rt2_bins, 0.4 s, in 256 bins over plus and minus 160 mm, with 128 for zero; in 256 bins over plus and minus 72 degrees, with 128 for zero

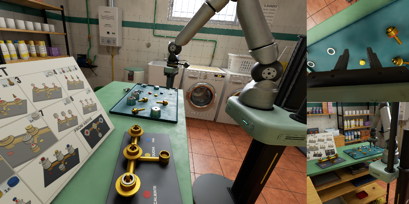R 440 -202 958, 0 0 -100, 51 86 0, 43. Base. Camera 578 654 1210, -5 -92 -39, -100 2 8

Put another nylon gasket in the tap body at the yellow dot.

0 111 62 119 128 128 128 156 128 128 128
